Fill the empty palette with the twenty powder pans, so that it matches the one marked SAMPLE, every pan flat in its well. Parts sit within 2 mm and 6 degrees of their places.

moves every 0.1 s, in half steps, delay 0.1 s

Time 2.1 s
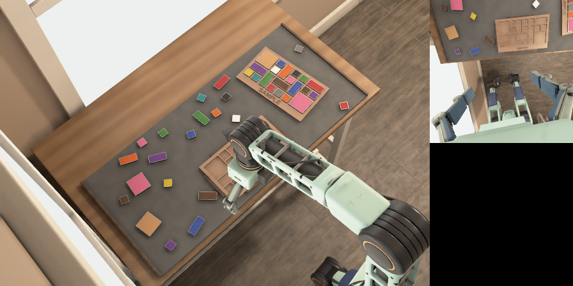C564 R499823372500600500563500578138e556723311

hold
B503498498
B511492493
B521484485
B530476479
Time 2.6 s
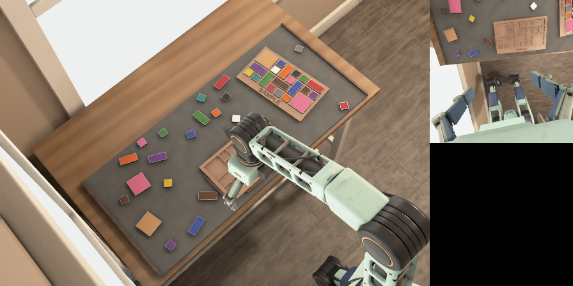C564 R499823376500600500564500577138e555723313

B537471474
B540468471
B541468470
B539469472
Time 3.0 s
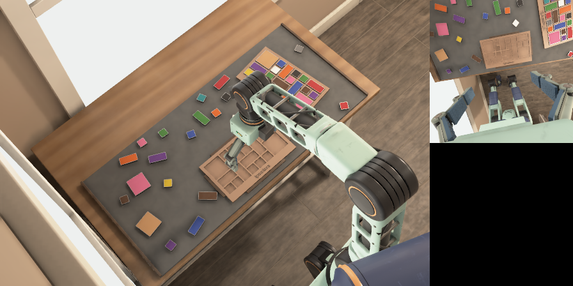C564 R502823402500600500570500572138e553723333

B535473476
B528478480
B519485486
B508493494
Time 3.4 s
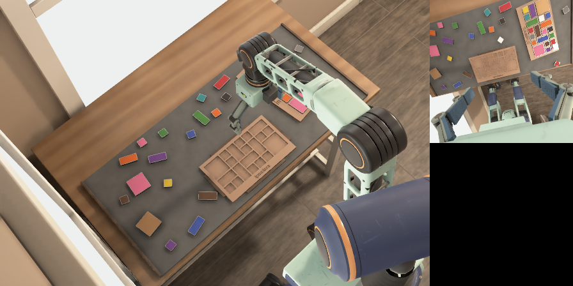C564 R505823425500600500575500567138e551723354

hold
hold
hold
hold
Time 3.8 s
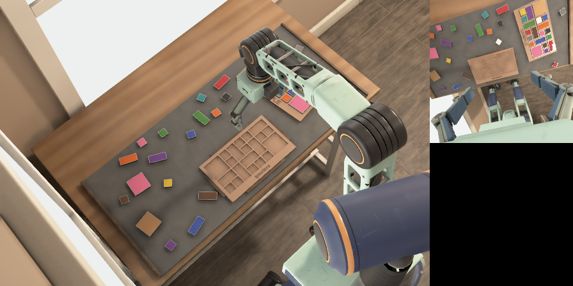C564 R506823426500600500575500566138e551723356

hold
R495514507500494500460
R491530514500488500460
R481556526500478500460
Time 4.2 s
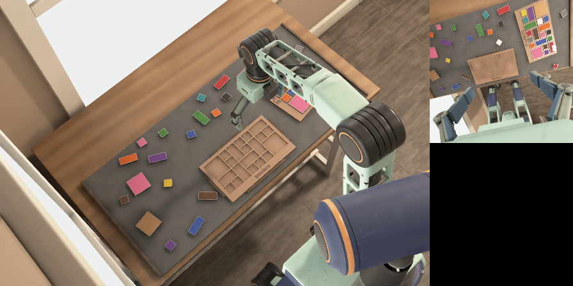C564 R505825427500600500573500569131e551723357

R475576536500470500460
R472588542500466500460
R470592545500464502460
R470594545500464502460
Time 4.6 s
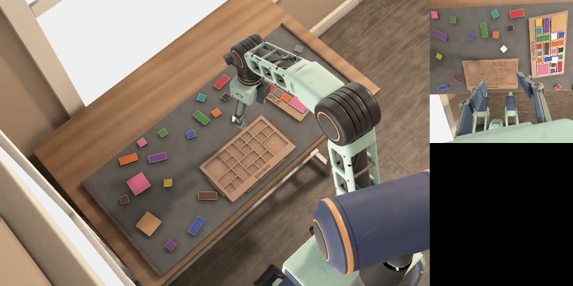C564 R500842435501600499555500583076e543727369

R468594545502464502463
R468590545502462502500
R470584545502462502500
R473564540502466502500
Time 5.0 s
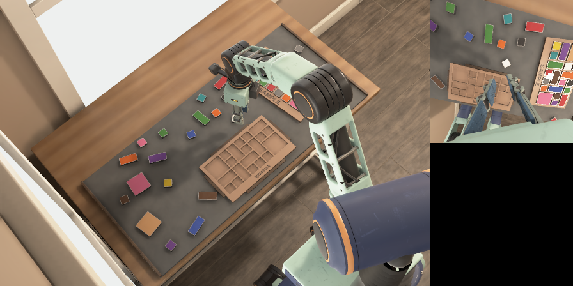C564 R493862444500600499530501595032e533736386

R478538533502470502500
R488516521502480502500
R496506509502490502500
R498500502
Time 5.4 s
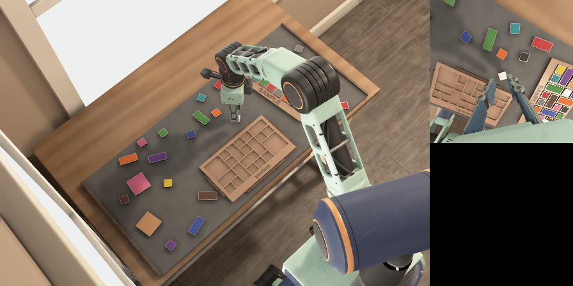C564 R489870450500600499512501599032e529744395

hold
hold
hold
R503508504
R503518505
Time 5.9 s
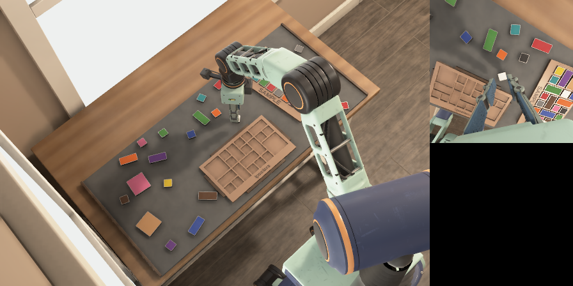C564 R489870450500600500511500599032e529743395

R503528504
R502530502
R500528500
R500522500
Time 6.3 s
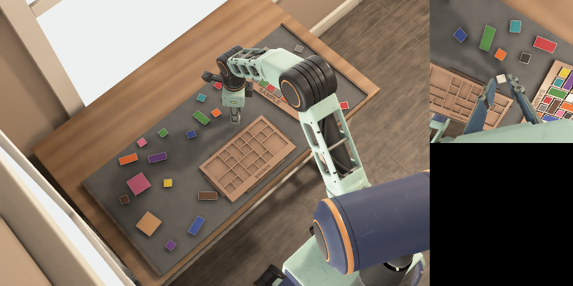C564 R490876451500600500511500599032e528746398

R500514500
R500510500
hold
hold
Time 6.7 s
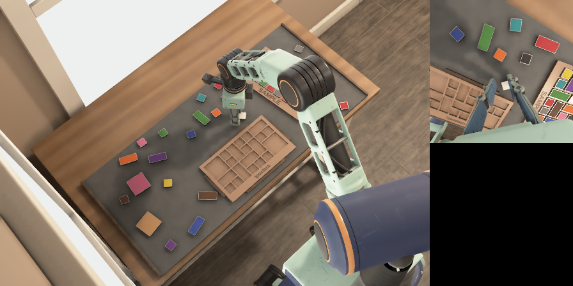C564 R490878451500600501511499599032e527747399

R500500498
R502492498
R504482501
R507476505
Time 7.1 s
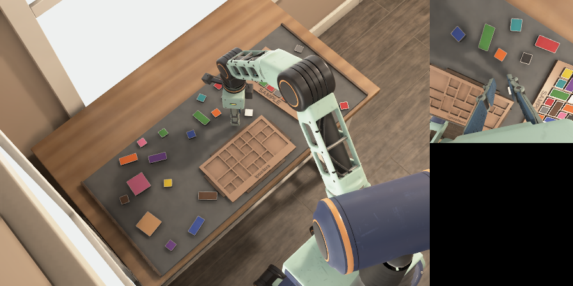C564 R490877451500600500511500599032e528747398

R512482508
R514492509500502500500
R514500509
R512502508
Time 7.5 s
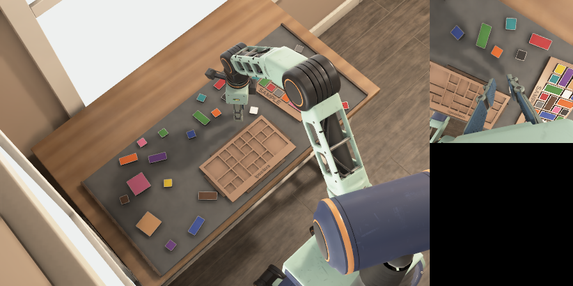C564 R493874453500600500512500599032e530745397

R509504504
hold
hold
hold
hold
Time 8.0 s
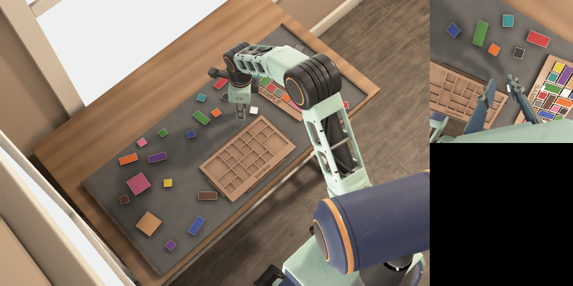C564 R494874453500600500512500599032e531745398

R509498506500504500500
R521496512500508500500
R534496518500510500500
R541498520500512498500
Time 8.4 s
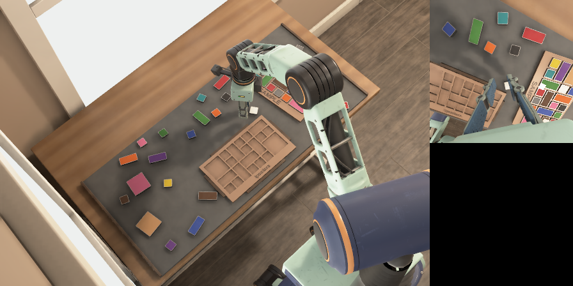C564 R497874455500600500516500599032e532745398

R530502516500510500500
R512506508500506500500
R504504501
hold
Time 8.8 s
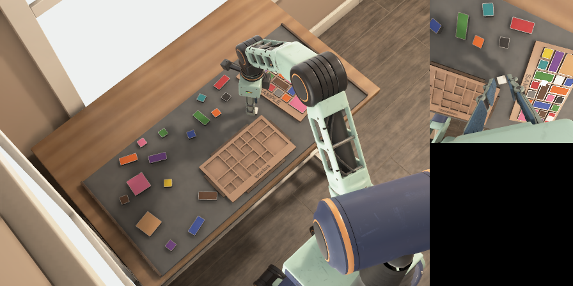C564 R502874458500600500522500598032e534745400

hold
hold
R500514500
R500524500
R500524500
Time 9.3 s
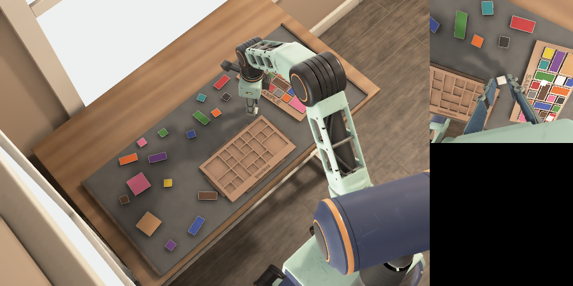C564 R503876458500600500522500598032e533746400

R500514500
R500508500
hold
hold
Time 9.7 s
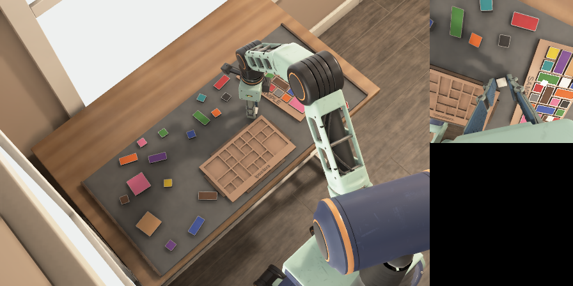C564 R502879458500600500522500598032e533748402

hold
R500498500500500500487
hold
R500500500
hold
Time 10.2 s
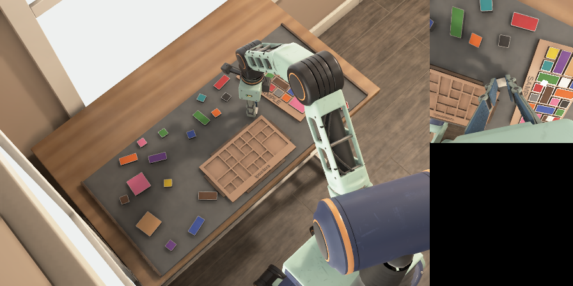C564 R502879458500600500522500598024e533747402

hold
R500502500500500500494
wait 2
R500490500
R499480496500502500500
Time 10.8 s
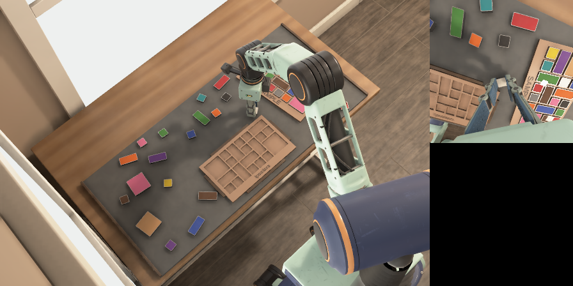C564 R502879458500600500522500598023e533748402

R492468481500510500500
R484464462500518500500
R475472438498524500500
R466484421498532500500
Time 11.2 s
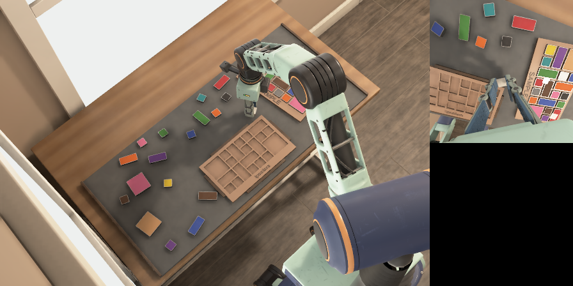C564 R501873454500600500529500596023e533743396

R462494412500536500500
R464500409500536498500
R462504410498536500500
R462506412498536500500
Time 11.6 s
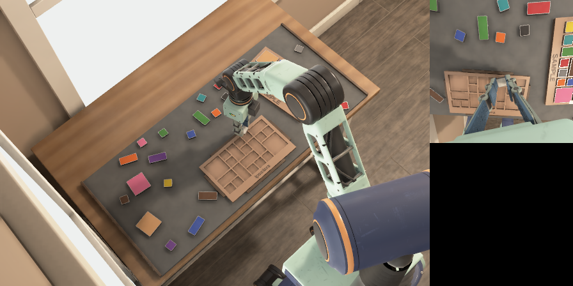C564 R493871435500600501552499585023e529737385

R467512419498532500500
R473516434498528500500
R484516460498520500500
R492512481498510500500
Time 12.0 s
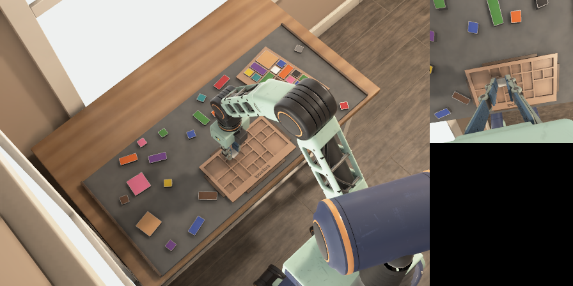C564 R486873418500600500571500570023e524735377

R499506494500504500500
R500502500500502500500
hold
hold
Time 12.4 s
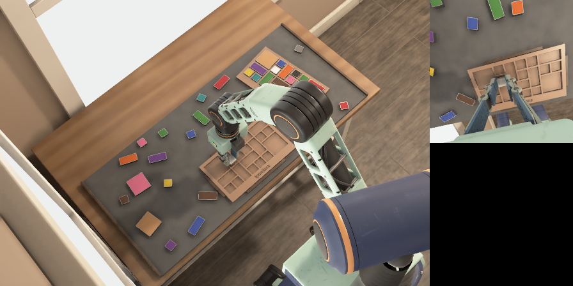C564 R485875416500600500575500566023e523736376

R500506500
R500514498
R500514500
R500510500
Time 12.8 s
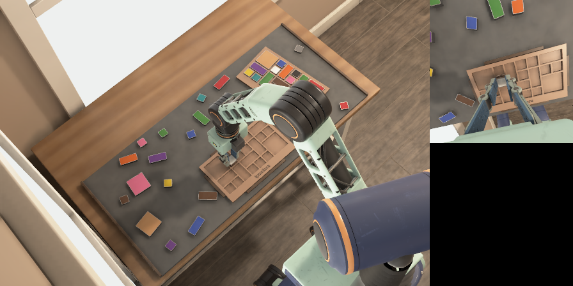C564 R485876416500600500575500566023e522736377

hold
hold
hold
R500500500500500500510
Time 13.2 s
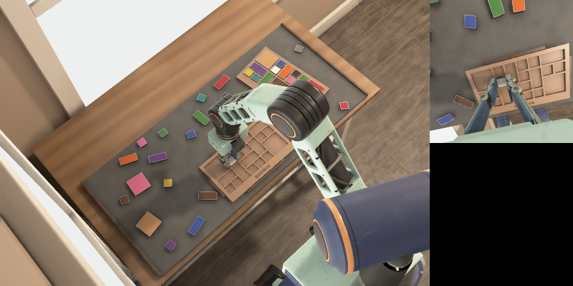C564 R485877416500600500575500566023e522737377

R500500500500500500509
hold
hold
hold
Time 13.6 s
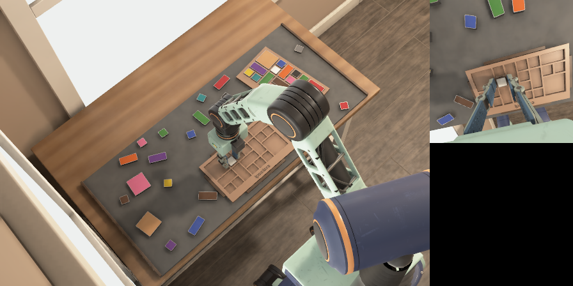C564 R485877416500600500575500566033e522737377

hold
R500492500
R496484503500502500500
R482478514500506500500
R465476527500512500500
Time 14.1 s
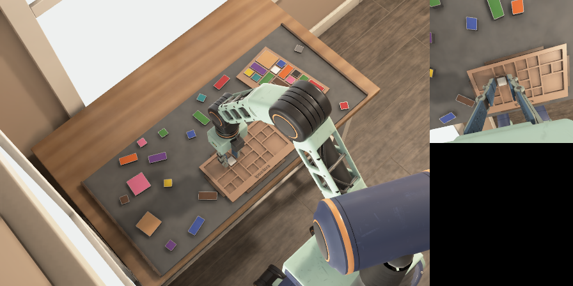C564 R484875416500600500576500565033e522736377

R445482542500520500500
R427490555500526500500
R418498561500528500500
R416504562500528500500
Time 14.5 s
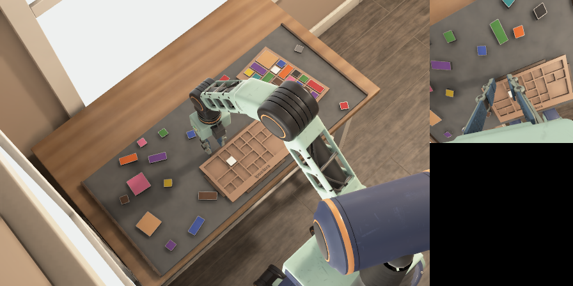C564 R471872427500600499585500552033e517740379

R427508555500526500500
R440510545502522502500
R463508528502514502500
R482506514502508502500
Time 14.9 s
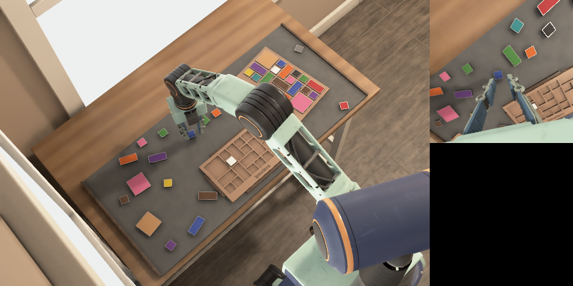C564 R456873438501600499593500536033e506751385

hold
hold
hold
hold
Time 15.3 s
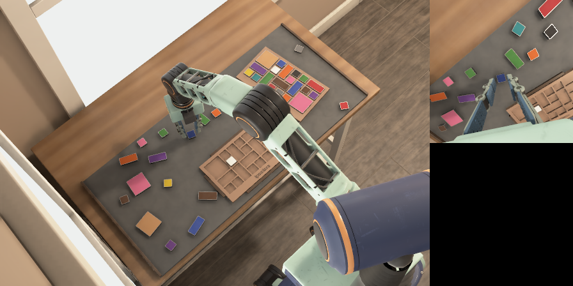C564 R455874439500600500594500534033e505753386

hold
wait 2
R500514500
R500526500
R500524500
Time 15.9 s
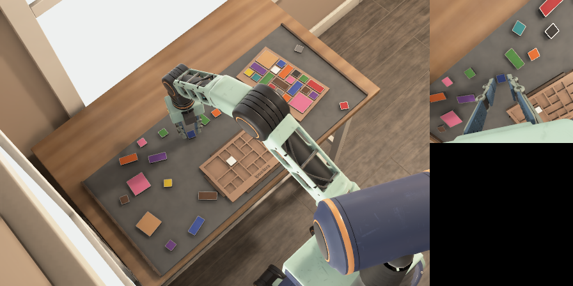C564 R455876438500600500594500534033e504754386

R500514500
R500506500
R500504500
hold
